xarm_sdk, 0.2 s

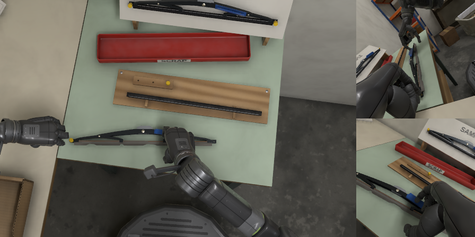R 388 44 47, 0 28 -96, 99 13 3, 34, tips 15 13 124, 15 81 125, 6 43 74, -10 40 66, -21 39 59. L 379 339 42, 4 -29 -96, -14 95 -30, 0, tips 21 -44 80, 17 -48 125, 6 -43 74, -10 -41 66, -23 -38 60. Base. Camera 174 -1 1272, 24 1 -97, 7 -100 0
right.set_servo_cartesian([388.4, 44.5, 47.4, 178.0, -15.9, 97.9])
right.set_gripper_position(299)
right.move_thumb(15.1, 13.2, 124.1)
right.move_index(15.0, 80.6, 125.2)
right.move_middle(6.1, 43.3, 74.3)
right.move_ring(-9.8, 40.2, 65.5)
right.move_little(-21.4, 38.6, 59.1)
left.set_servo_cartesian([378.7, 338.9, 42.1, -162.8, -0.2, -171.7])
left.set_gripper_position(0)
left.move_thumb(21.5, -43.6, 80.4)
left.move_index(17.1, -48.4, 124.7)
left.move_middle(5.9, -43.3, 74.4)
left.move_ring(-9.8, -40.5, 66.1)
left.move_little(-22.5, -38.4, 59.8)
base.move(0.0, 0.0, 0.0)

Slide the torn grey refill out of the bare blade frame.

right.set_servo_cartesian([376.0, 43.4, 43.1, 180.0, -19.4, 94.3])
right.set_gripper_position(312)
right.move_thumb(15.5, 12.6, 124.1)
right.move_index(15.0, 81.1, 125.2)
right.move_middle(6.6, 43.1, 74.4)
right.move_ring(-9.8, 40.2, 65.2)
right.move_little(-20.8, 38.7, 58.3)
left.set_servo_cartesian([378.5, 338.9, 42.3, -162.9, -0.2, -171.7])
left.move_thumb(21.6, -44.1, 80.8)
left.move_index(17.0, -48.2, 124.9)
left.move_middle(5.9, -43.3, 74.3)
left.move_ring(-9.7, -40.5, 66.4)
left.move_little(-22.5, -38.3, 60.3)
base.move(0.0, 0.2, 0.0)
